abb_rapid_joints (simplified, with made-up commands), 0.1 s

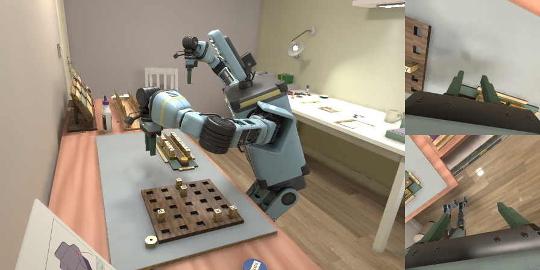R joints 168 62 -105 105 -55 116 -132, 365 -349 1258, 0 0 -100, 0 -100 0, 110. L joints 128 53 -89 97 -79 102 73, 502 308 1088, 0 0 -100, 46 -89 0, 40. Torso joints 436. Base. Camera 355 1267 1509, -5 -94 -35, -100 3 4
T_ROB_R: MoveAbsJ [168.1,61.9,-104.6,104.7,-55.2,115.9,-132.4], v10, fine, tool0;
T_ROB_R: g_MoveTo 110.0;
T_ROB_L: MoveAbsJ [128.0,53.2,-88.8,97.3,-79.4,101.7,72.9], v10, fine, tool0;
T_ROB_L: g_MoveTo 39.6;
Set_torso [436.5];
Set_base [0.0,0.0,0.0];

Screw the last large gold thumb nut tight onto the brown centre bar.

T_ROB_R: MoveAbsJ [168.1,61.9,-104.6,104.7,-55.2,115.9,-132.3], v10, fine, tool0;
T_ROB_L: MoveAbsJ [127.9,54.0,-88.8,97.4,-79.6,101.8,72.2], v40, fine, tool0;
Set_base [-0.1,-0.1,0.0];
